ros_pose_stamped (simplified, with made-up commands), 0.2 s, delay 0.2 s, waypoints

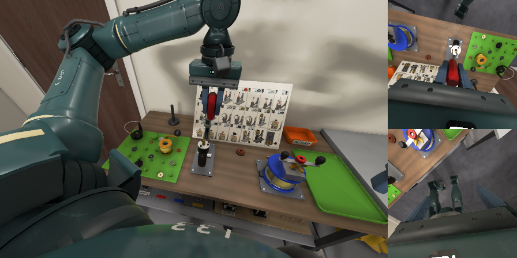R 317 -154 317, 0 0 -100, 0 -100 0, 110. L 381 204 286, 0 0 -100, -38 93 0, 23. Base. Head 37 40. Camera 97 51 482, 61 46 -64, 60 -80 0
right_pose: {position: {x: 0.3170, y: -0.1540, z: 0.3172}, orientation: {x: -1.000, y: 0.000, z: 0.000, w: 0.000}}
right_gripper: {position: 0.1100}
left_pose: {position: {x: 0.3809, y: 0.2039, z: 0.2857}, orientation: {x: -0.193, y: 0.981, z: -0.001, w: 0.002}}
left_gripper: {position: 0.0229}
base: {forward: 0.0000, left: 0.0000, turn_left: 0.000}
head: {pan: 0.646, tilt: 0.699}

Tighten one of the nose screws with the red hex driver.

right_pose: {position: {x: 0.3168, y: -0.1539, z: 0.3172}, orientation: {x: -1.000, y: 0.000, z: 0.000, w: 0.000}}
left_pose: {position: {x: 0.3797, y: 0.2055, z: 0.2857}, orientation: {x: -0.574, y: 0.819, z: -0.002, w: -0.003}}
left_gripper: {position: 0.0004}
base: {forward: 0.0001, left: -0.0002, turn_left: 0.000}
head: {pan: 0.643, tilt: 0.700}
